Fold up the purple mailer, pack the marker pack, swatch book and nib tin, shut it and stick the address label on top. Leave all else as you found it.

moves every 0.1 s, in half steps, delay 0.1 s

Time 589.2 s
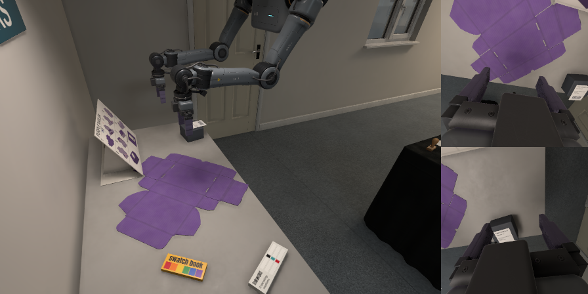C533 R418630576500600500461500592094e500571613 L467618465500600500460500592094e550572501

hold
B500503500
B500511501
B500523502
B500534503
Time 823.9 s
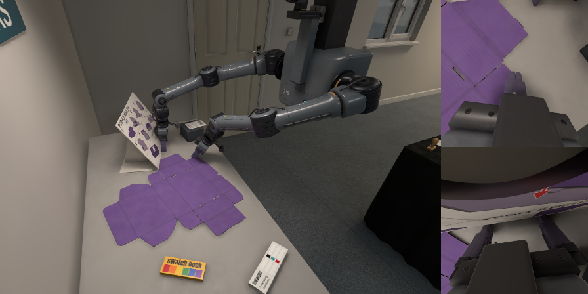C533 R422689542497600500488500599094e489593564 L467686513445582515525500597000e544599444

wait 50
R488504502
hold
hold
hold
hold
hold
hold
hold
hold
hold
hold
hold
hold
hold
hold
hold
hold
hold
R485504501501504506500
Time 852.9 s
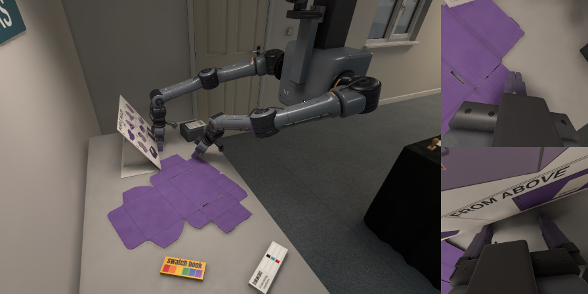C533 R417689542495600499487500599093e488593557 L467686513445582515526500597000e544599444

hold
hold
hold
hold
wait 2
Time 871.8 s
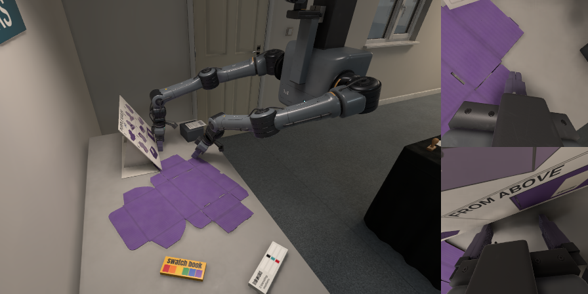C533 R417689542495600499487500599093e488593557 L467686513446583515526500597000e544599444

hold
hold
hold
hold
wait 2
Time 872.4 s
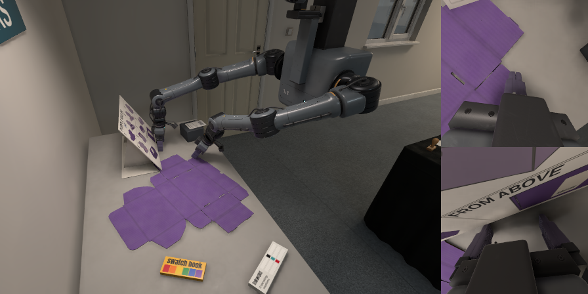C533 R417689542495600499487500599093e488593557 L467686513446583515526500597000e544599444

hold
hold
hold
hold
hold
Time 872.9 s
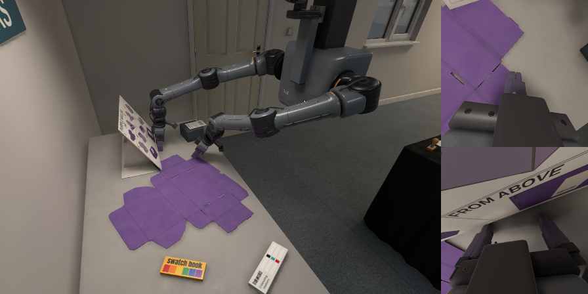C533 R417689542495600499487500599093e488593557 L467686513446583515526500597000e544599444

hold
hold
hold
hold
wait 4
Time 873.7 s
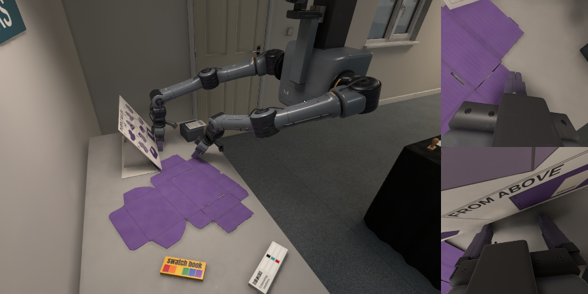C533 R417689542495600499487500599093e488593557 L467686513446583515526500597000e544599444

hold
hold
hold
hold
R514496501500500500482
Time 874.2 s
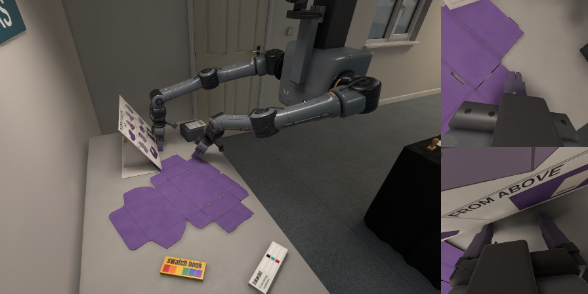C533 R417689542495600499487500599093e488593557 L468686513446583515526500597000e544599444

R524488499500500500462
R530488475501496497500
R532496440502492495460
R532498415502488495460e494492451
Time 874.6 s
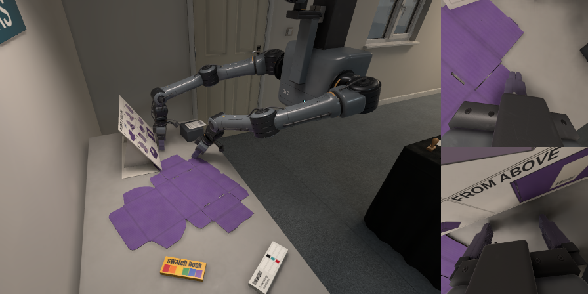C533 R421686540495600500486500599089e488592564 L468686513446583514526500597000e544599444

R534498410502486492460e498492433
R535498409502486492460
R535498409502488492460
R534498419501488493468
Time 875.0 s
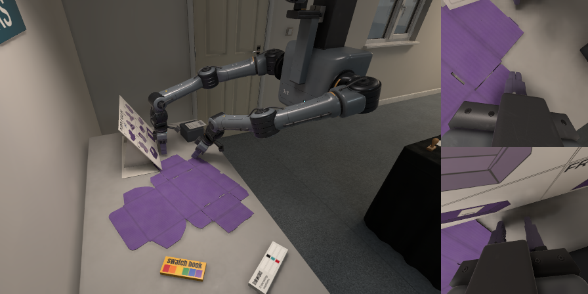C533 R426685520500600501477499597032e488591551 L468686513446583515526500597000e544599444

R530500425501488493500e515494417
R525500444502492495500e515494426
R517502459501494497500e515502442
R510514481501498497500e519512447
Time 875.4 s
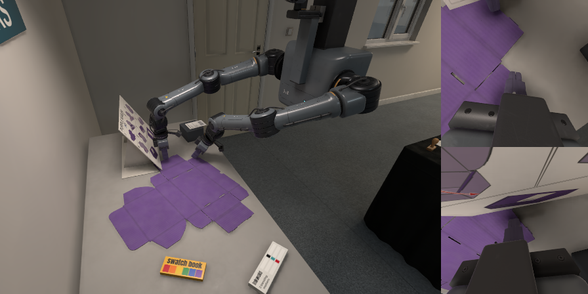C533 R432684504504600502469499595000e491590534 L468686513446583515526500597000e544599444

R502516490e524518447
R496512493e516514467
R498514496e510510488
R504516500e504508498
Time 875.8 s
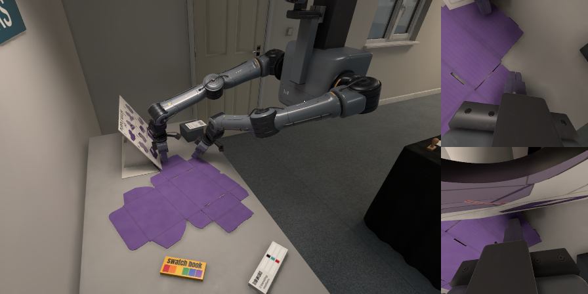C533 R431686501505600502468499595000e495593524 L468686513446583515526500597000e544599444

R507516501e502508499
R507516501
R507520501
R507524501
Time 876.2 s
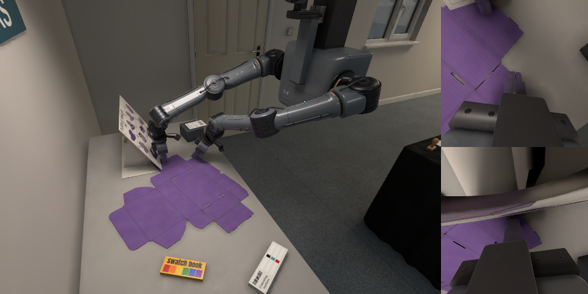C533 R431688501506600502468500595000e495594523 L468686513446583515526500597000e544599444

R507528501500498500500
R507532501
R507534501
R507536501
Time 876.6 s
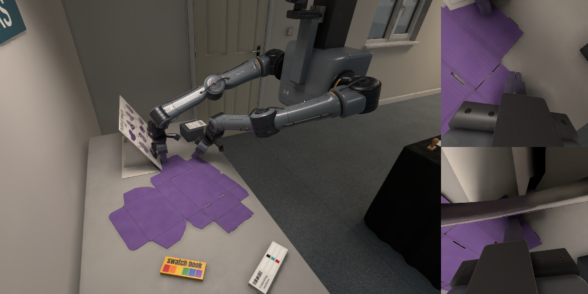C533 R431688501506600502468500595000e496594523 L468686513445583514526500597000e544599444

R505502497500500500510 L505502497500500500500
R506502499500500500505
L505504497
R503504501
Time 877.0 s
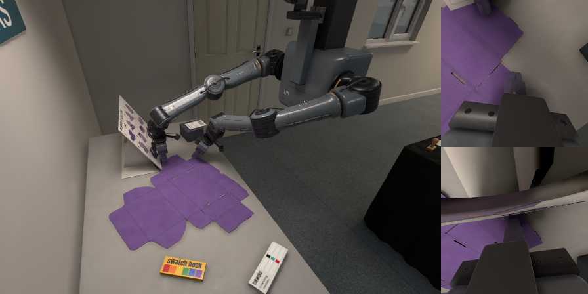C533 R431687501506600502468500595000e495594523 L468686513445582515526500597000e544599443

L504504498
hold
hold
hold
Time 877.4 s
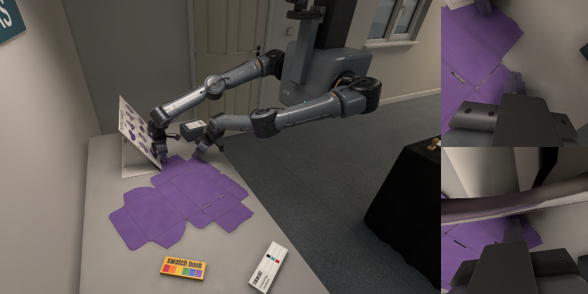C533 R431687501506600502468500595000e495593523 L468686513445582515526500597000e544599443

hold
hold
hold
hold
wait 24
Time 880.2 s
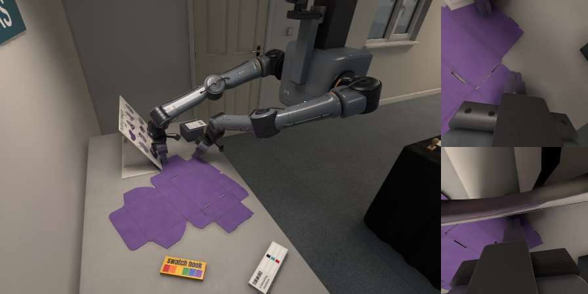C533 R431687501506600502468500595000e495593523 L468686513445582515526500597000e544599443

hold
hold
hold
hold
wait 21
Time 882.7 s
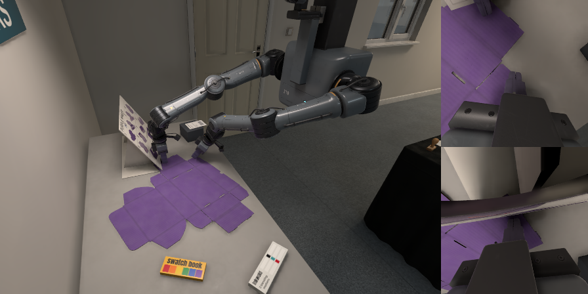C533 R431687501506600502468500595000e495593523 L468686513445582515526500597000e544599444

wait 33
R509518504499502503500e488496524 L504506500
R506514503496502509500e474492554 L504510500
R497502499497500511500e481492558 L504512500
R492498498498498508500 L504516500
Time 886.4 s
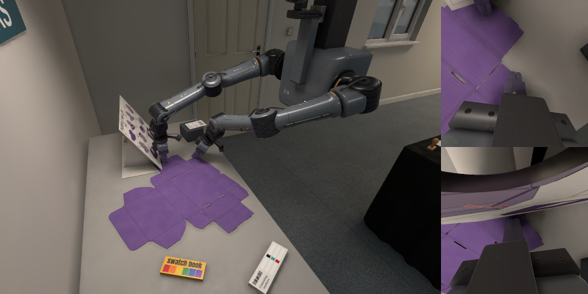C533 R431688501502600501469500595000e493591529 L468686513445582514526500597000e544599444

R491498496498500505500 L504520500
R493500495497500504500 L504522500
R496500497497500504500 L504524500
R495500498 L504526500
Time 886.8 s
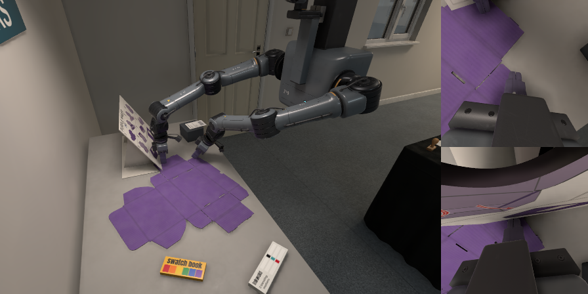C533 R429687500497600499468500595000e491591534 L468686513445582514525500597000e544599444

R493502499 L504528500
R491504496
R486504496
R484504495
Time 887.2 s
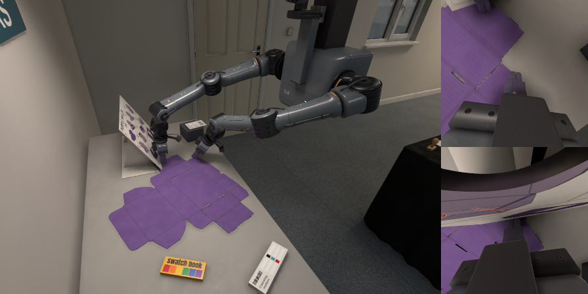C533 R429688500498600499468500595000e491591533 L468686513444582514525500597000e544599443

R481504494
hold
R486502491
hold
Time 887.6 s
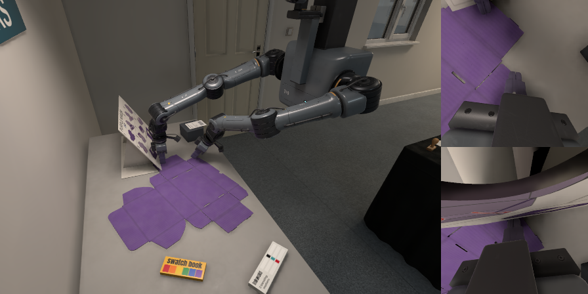C533 R428688500499600499468500595000e494593526 L467686512443581514525500597000e544599444

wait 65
L513528500
hold
hold
hold
hold
hold
hold
hold
hold
hold
hold
hold
hold
hold
hold
hold
R486502494e509508486 L514530501
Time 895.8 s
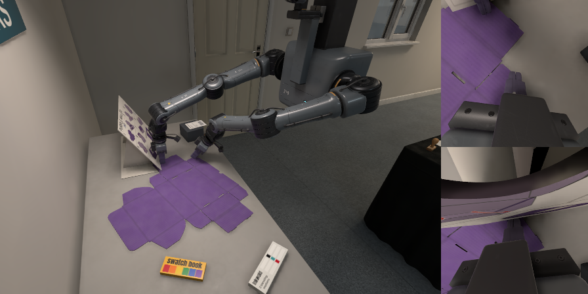C533 R428688500499600500468500595000e494593526 L467686512443581514525500597000e544599444

R485500492e510508481 L516532501
R481500490e503502494 L519534501e509526504
Re497498504 Le511530503
L520534503
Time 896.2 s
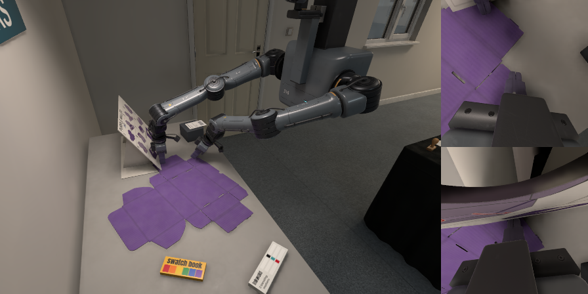C533 R428688500500600500468500595000e495594524 L467686512443581514525501597000e544600443

hold
hold
hold
hold
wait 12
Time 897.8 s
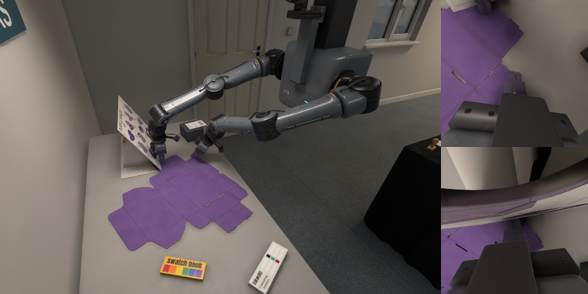C533 R428687500500600500468500595000e495593524 L466686512442580514524501597000e545601443

hold
hold
hold
hold
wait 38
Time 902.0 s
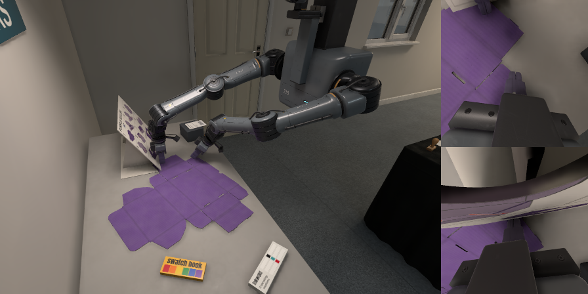C533 R428687500500600500468500595000e495593524 L466686512442580514524501597000e545601443

hold
hold
hold
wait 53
R485502492
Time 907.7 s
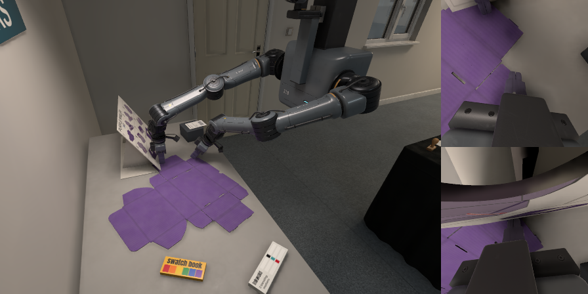C533 R427687500499600500468500595000e495593524 L466686512442580514524501597000e545601443

hold
L524534503
hold
hold
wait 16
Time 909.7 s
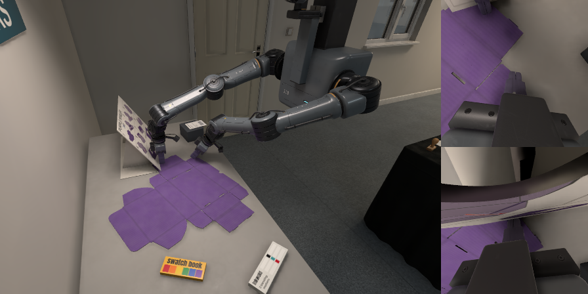C533 R427687500499600500468500595000e495593524 L466686512442580514524501597000e545601443

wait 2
R494506497e487494523
R497502499e478484543
R498502508e478484548
R497502515e483488541
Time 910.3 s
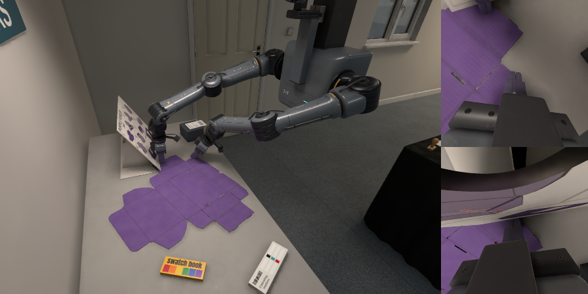C533 R427687500498600499468500595000e493592529 L466686512442580514524501597000e545601443

R492500520e491494525
R490502519e498500505
R489504510e506510481
R486502499e515516460
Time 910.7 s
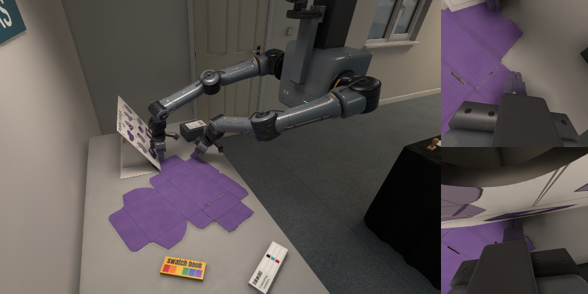C533 R426688505498600499468500595000e491591534 L466686512442580514524501597000e545601443

R484500491e516514462
R481500490
R479500491
R477500490
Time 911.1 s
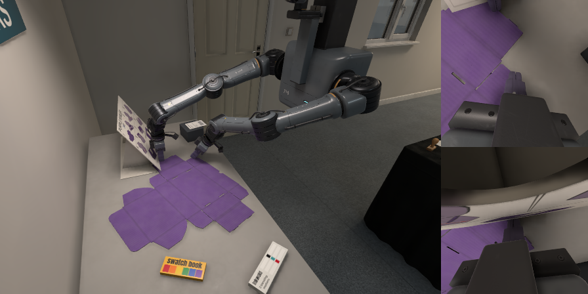C533 R425688505500600500468500595000e494593527 L466686512442580514524501597000e545601443

hold
hold
R479500491
hold
